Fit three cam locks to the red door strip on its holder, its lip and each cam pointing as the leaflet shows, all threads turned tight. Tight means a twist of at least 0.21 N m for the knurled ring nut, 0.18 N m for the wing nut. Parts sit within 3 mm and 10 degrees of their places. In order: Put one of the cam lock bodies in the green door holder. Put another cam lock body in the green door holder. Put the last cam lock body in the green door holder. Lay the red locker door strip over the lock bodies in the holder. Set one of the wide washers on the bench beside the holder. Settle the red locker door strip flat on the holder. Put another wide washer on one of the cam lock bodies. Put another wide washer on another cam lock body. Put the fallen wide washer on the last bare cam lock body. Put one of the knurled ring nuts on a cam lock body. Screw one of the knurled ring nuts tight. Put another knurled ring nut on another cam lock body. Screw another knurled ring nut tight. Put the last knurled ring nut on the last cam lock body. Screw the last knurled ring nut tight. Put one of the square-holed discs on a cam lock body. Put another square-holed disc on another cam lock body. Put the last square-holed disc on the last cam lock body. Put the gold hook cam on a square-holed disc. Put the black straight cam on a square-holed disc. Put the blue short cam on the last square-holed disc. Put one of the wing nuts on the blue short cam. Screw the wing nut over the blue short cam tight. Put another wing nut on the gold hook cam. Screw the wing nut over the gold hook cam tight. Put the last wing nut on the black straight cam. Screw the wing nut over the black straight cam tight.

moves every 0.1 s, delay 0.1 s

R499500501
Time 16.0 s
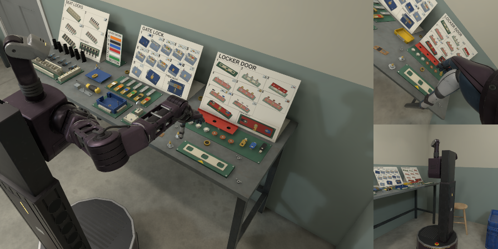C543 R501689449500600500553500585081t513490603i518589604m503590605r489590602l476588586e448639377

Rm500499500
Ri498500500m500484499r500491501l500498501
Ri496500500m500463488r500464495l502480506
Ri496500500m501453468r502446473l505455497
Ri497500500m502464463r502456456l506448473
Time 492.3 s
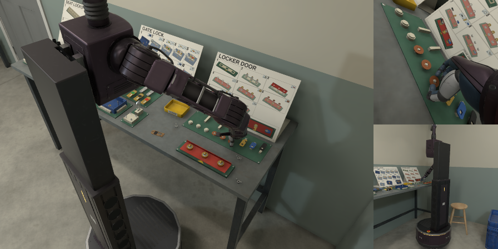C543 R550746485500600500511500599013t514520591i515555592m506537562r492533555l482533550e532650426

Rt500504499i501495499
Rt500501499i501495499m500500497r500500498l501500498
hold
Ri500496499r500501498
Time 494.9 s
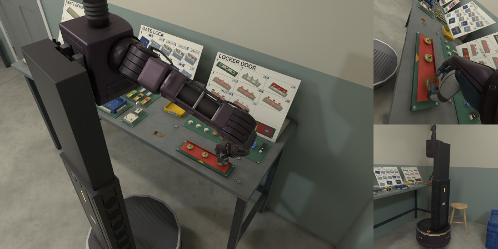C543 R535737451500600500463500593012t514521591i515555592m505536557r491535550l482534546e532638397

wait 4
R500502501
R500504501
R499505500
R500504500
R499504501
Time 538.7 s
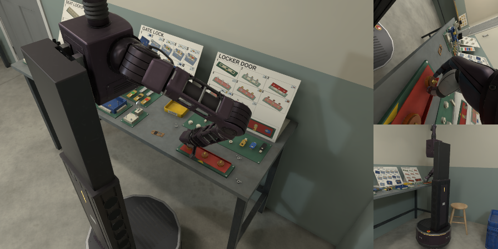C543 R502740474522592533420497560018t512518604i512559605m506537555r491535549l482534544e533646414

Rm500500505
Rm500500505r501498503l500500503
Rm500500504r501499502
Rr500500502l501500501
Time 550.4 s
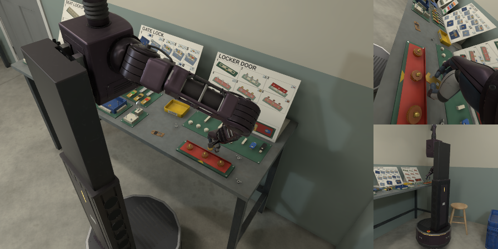C543 R525733464500600501450499587008t515524591i515551592m505538552r491535547l482535543e536636406

R479503491499472500500
R482505493499478501500
R489507496500488501500
R494508499
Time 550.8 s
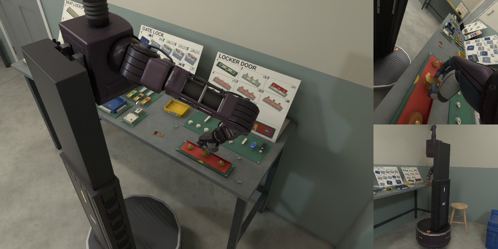C543 R518735460500600500422500563008t515523591i515551592m505538552r491535547l482535543e536638409

R498506500500500500500
Rt499508496r500501500
hold
hold
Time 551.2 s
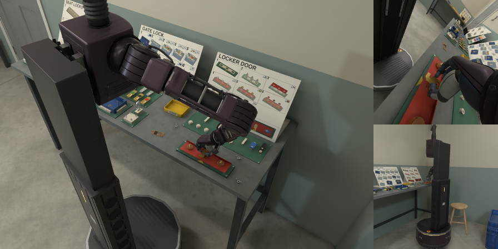C543 R517737460500600500422499562008t514524591i515551592m505538552r491536547l482535543e535640409

hold
hold
hold
hold
R499500501497501500500
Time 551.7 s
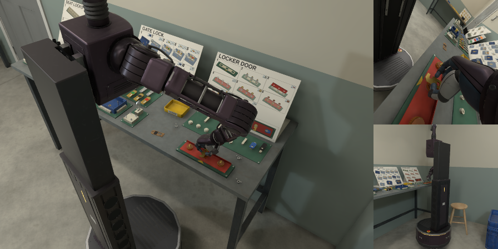C543 R517737460500600500422499562008t513524591i515551592m505538552r491536547l482535543e535640410

R498500502492504501500
R498501503490505502500
R499502502
R499503501
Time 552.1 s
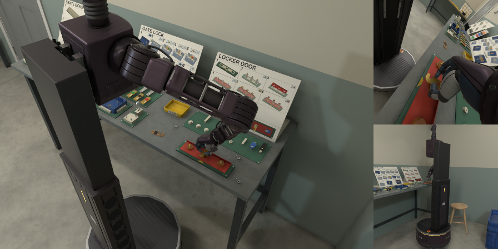C543 R517737461497600491425504566008t513524591i515551592m505538552r491536547l482535543e537639414

R499502500
R499502500
R499503500
R499504500
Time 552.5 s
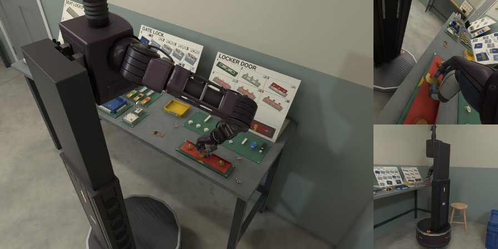C543 R517738461497600491425504566008t513524591i515551592m505538552r491536547l482535543e536640414

R499504500
R499503500
R499502499
hold
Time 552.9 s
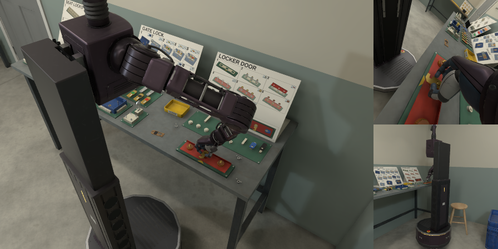C543 R517740460497600491425504566008t513524591i515551592m505538552r491536547l482535543e536641415

R498500501t501508496i501493497
hold
R499501500
hold
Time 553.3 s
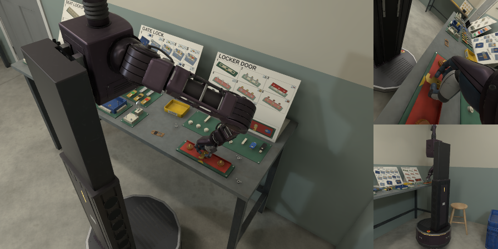C543 R517740460497600491425504566008t513524591i515552592m505538552r491536547l482535543e536641415

R499501500
hold
hold
R500500500
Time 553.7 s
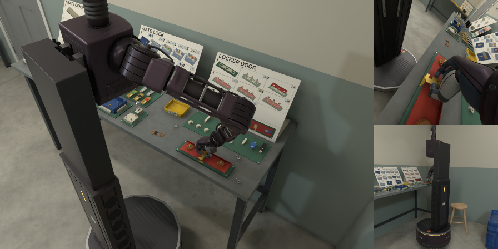C543 R517741460497600491425504566008t513524591i515552593m505538552r491536547l482535543e535642415

R499500501
R499501502
R500500502
R500500501
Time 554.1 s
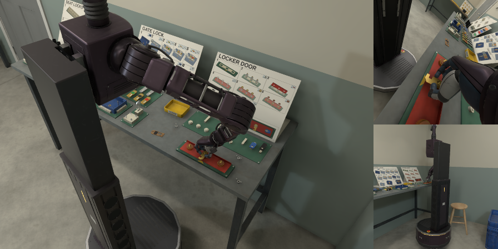C543 R517741461497600491425504566008t513524591i515552592m505538552r491536547l482535543e535642415

hold
R499501500
hold
hold
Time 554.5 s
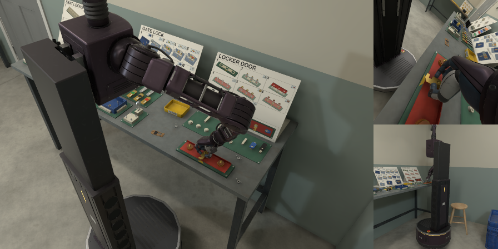C543 R517741461497600491425504566008t513524591i515552592m505538552r491536547l482535543e535642415

hold
hold
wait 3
Rt501505497i501494497
Rt500502499i500498499
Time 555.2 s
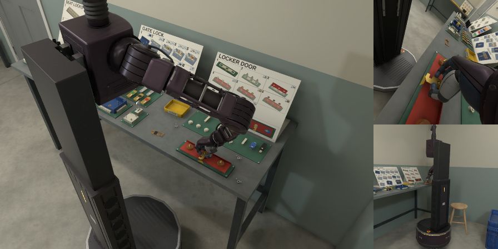C543 R517741460497600491425504566008t514524591i515552592m505538552r491536547l482535543e535642415

Rt500499500i500501500
Rt500497501i500503500
Rt499494500i499505500
Rt500495500i499508500m500499504r500498502l500498502
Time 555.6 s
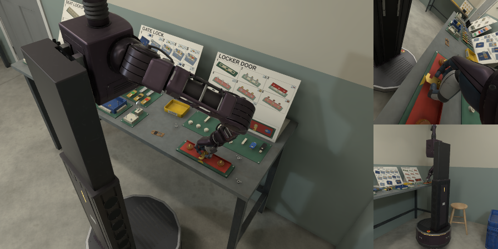C543 R517741460497600491425504566012t513521591i515554592m505538552r491536547l482535543e535642415

Ri499506499m500498506r500498506l500498505
Rm500499507r500499505
Rt501500500m500500505r500500503l501500502
Rm500501504r500500502l501500501
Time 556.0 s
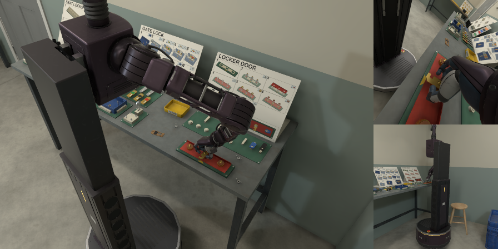C543 R517741460497600491425504566017t514518591i514560591m505536560r492534552l482533547e535642415

Rr500499502l501500501
Rr500500502
Ri500499500m500500501r500500502l500500502
hold
R499497500t500501499
R499492500
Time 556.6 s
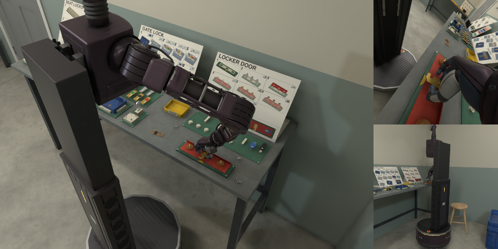C543 R517741460497600491425504566017t514518591i514560591m505537562r492534555l482533550e535642415

R499483501t500501500
R499471501
R503460499500501499500
R511451496501502499500
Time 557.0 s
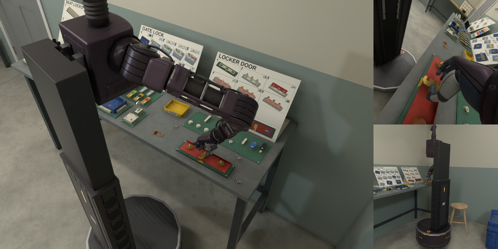C543 R517733461498600491425504566016t514519591i514559591m505537562r492534555l482533550e538633412

R523450493501503500500
R536453490501503500500
R545459487502503500500
R549462486502504499500
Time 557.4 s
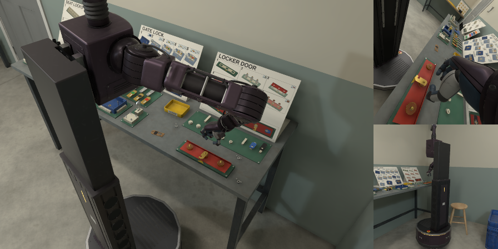C543 R528714457499600493427504569016t514519591i514559591m505537562r492534555l482533550e538621400

R549462486502504499500
R549462486502504499500
R550462486502504500500
R549463487502504500500
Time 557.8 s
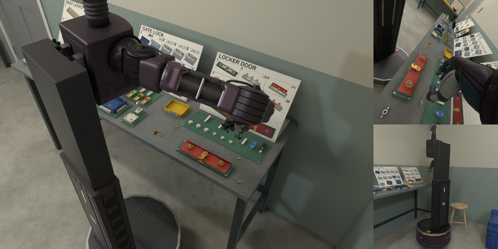C543 R548699451500600496431502573016t514519591i514559591m505537562r492534555l482533550e536615393

R548464487502504499500
R543467488501503499500
R537472490501502499500
R529477492500502500500
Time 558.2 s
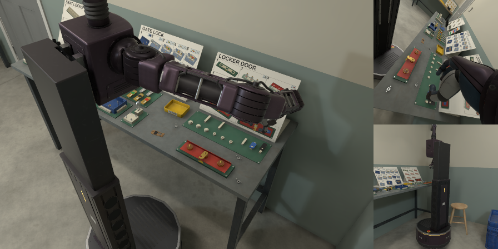C543 R566685445500600499435500576016t514519591i514559591m505537562r492534555l482533550e537613394

R522483494
R514488497500501500500
R507493499
R502497499500500499500
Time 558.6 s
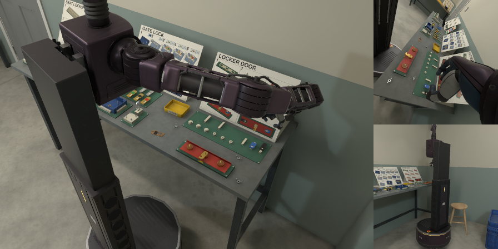C543 R575679443499600500436500577016t514519591i514559591m505537562r492534555l482533550e538612397

hold
hold
hold
B501499504
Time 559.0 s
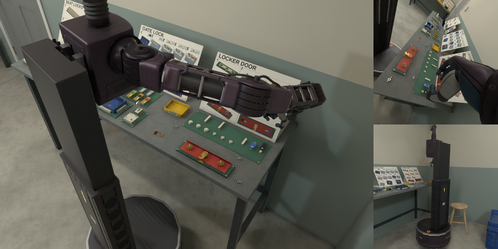C543 R575679443500600500436500577016t514519591i514559591m505537562r492534555l482533550e538612397

B504495517
B509491535
B513487549
B515486555
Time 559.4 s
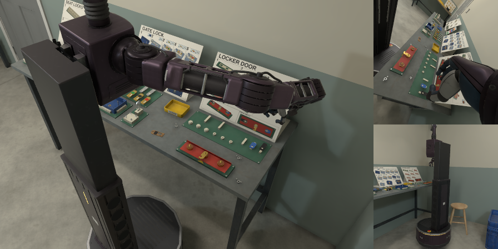C543 R578678453501600500431500572016t514519591i514559591m505537562r492534555l482533550e547612407

B515486553
B511489541
B506494523
hold
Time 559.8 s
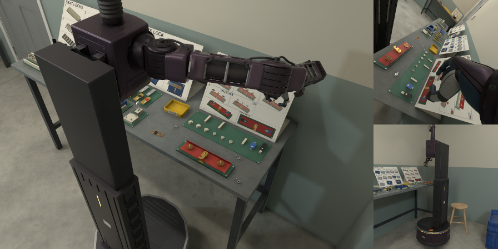C543 R585679474500600500422500562016t514519591i514559591m505537562r492534555l482533550e557612422

hold
hold
hold
hold
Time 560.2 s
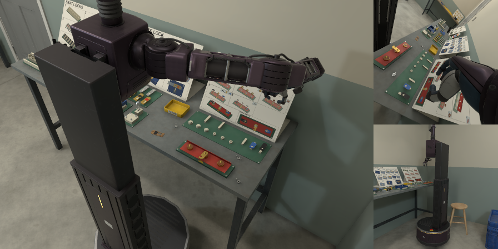C543 R583678474500600500421500562016t514519591i514559591m505537562r492534555l482533550e557612422

hold
hold
hold
hold
